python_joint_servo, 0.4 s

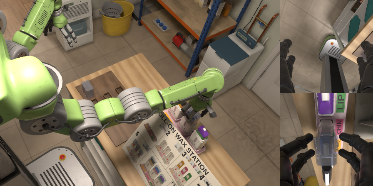R joints 17 36 42 22 137 123 -48, 634 -365 170, 0 0 -100, -98 21 0, 49, tips 18 -32 147, 18 32 146, -18 33 146, -18 -33 147. L joints 26 -37 89 64 109 160 -161, 392 347 195, 0 0 -100, 42 -91 0, 126, tips 18 74 147, 18 -74 147, -18 -74 147, -18 74 147. Torso joints 822. Base. Camera 14 -590 1133, 42 38 -82, 77 -63 10
right.servo_j([0.296, 0.620, 0.727, 0.389, 2.396, 2.153, -0.836])
right.gripper.move(0.049)
right.move_thumb(0.018, -0.032, 0.147)
right.move_index(0.018, 0.032, 0.146)
right.move_middle(-0.018, 0.033, 0.146)
right.move_ring(-0.018, -0.033, 0.147)
left.servo_j([0.451, -0.639, 1.560, 1.126, 1.907, 2.796, -2.817])
left.gripper.move(0.126)
left.move_thumb(0.018, 0.074, 0.147)
left.move_index(0.018, -0.074, 0.147)
left.move_middle(-0.018, -0.074, 0.147)
left.move_ring(-0.018, 0.074, 0.147)
torso.move(0.822)
base.move(0.000, 0.000, 0.000)

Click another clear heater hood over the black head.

right.servo_j([0.296, 0.653, 0.852, 0.323, 2.301, 2.303, -0.932])
right.gripper.move(0.051)
right.move_thumb(0.018, -0.033, 0.147)
right.move_index(0.018, 0.033, 0.147)
right.move_ring(-0.018, -0.034, 0.147)
left.servo_j([0.451, -0.639, 1.559, 1.126, 1.907, 2.795, -2.817])
